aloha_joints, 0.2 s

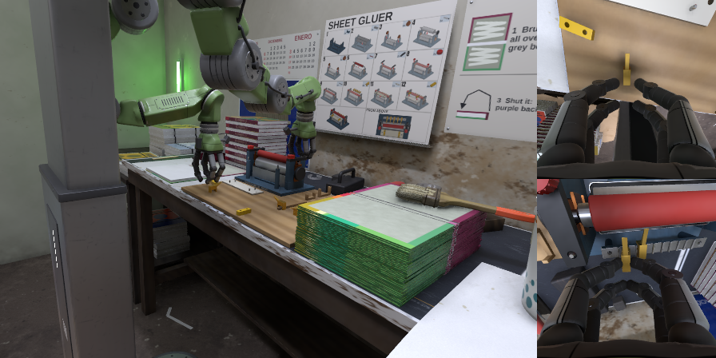R joints -24 28 31 41 151 107 81, 622 70 967, 16 17 -97, 0 99 17, 7, tips 18 -11 146, 18 11 146, -18 6 144, -18 -5 144. L joints -13 -57 59 101 133 130 -114, 278 154 914, -1 0 -100, 16 -99 0, 19, tips 18 18 147, 18 -18 146, -18 -18 146, -18 18 146. Torso joints 805. Base. Camera -251 -766 1185, 63 74 -25, 77 -64 5
[-0.234, -0.993, 1.028, 1.759, 2.322, 2.266, -1.996, 0.15, 0.018, 0.018, 0.147, 0.018, -0.018, 0.146, -0.018, -0.018, 0.146, -0.018, 0.018, 0.146, -0.413, 0.495, 0.546, 0.715, 2.643, 1.868, 1.412, 0.05, 0.018, -0.011, 0.146, 0.018, 0.011, 0.146, -0.018, 0.006, 0.144, -0.018, -0.005, 0.144, 0.805, 0.000, 0.000, 0.000]

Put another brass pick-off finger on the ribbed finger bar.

[-0.233, -0.993, 1.028, 1.759, 2.323, 2.266, -1.996, 0.15, 0.018, 0.018, 0.147, 0.018, -0.018, 0.146, -0.018, -0.018, 0.146, -0.018, 0.017, 0.146, -0.418, 0.513, 0.521, 0.693, 2.642, 1.852, 1.422, 0.00, 0.018, 0.001, 0.141, 0.018, -0.007, 0.138, -0.018, -0.007, 0.137, -0.018, 0.007, 0.137, 0.805, 0.000, 0.000, 0.000]
